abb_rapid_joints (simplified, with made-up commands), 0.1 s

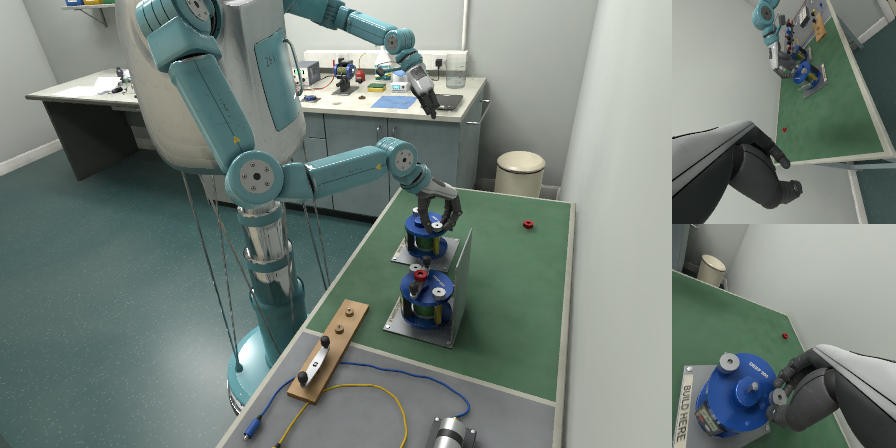R joints 24 24 -42 88 25 -54 12, 480 -137 100, 0 -1 -100, 89 45 0, 21, tips 15 28 125, 25 65 125, 6 63 125. L joints 44 67 -64 105 73 -35 -39, 459 297 210, 31 14 -94, -42 91 0, 11, tips 16 -28 124, 16 -65 125, 6 -43 74. Torso joints 491. Base. Camera 459 -999 656, -20 82 -53, 98 18 -9
T_ROB_R: MoveAbsJ [24.4,24.4,-41.9,87.7,25.3,-53.9,11.9], v10, fine, tool0;
T_ROB_R: g_MoveTo 20.8;
T_ROB_R: Set_thumb [14.7,28.4,124.7];
T_ROB_R: Set_index [24.7,64.8,125.0];
T_ROB_R: Set_middle [6.5,63.5,125.1];
T_ROB_L: MoveAbsJ [44.0,66.7,-64.2,104.5,73.3,-35.4,-38.7], v10, fine, tool0;
T_ROB_L: g_MoveTo 10.8;
T_ROB_L: Set_thumb [15.6,-28.4,124.2];
T_ROB_L: Set_index [15.6,-65.4,125.1];
T_ROB_L: Set_middle [6.4,-43.0,74.3];
Set_torso [490.5];
Set_base [0.0,0.0,0.0];

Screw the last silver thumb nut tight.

T_ROB_R: MoveAbsJ [33.8,29.2,-50.1,78.6,57.4,-48.4,-24.6], v400, fine, tool0;
T_ROB_R: g_MoveTo 24.6;
T_ROB_R: Set_thumb [13.7,26.4,123.7];
T_ROB_R: Set_index [24.7,66.2,125.1];
T_ROB_R: Set_middle [6.5,66.5,125.1];
T_ROB_L: MoveAbsJ [44.0,66.7,-64.2,104.5,73.4,-35.4,-38.8], v10, fine, tool0;
T_ROB_L: Set_thumb [15.5,-27.9,124.2];
T_ROB_L: Set_index [15.3,-64.6,125.1];
T_ROB_L: Set_middle [6.3,-42.9,73.7];
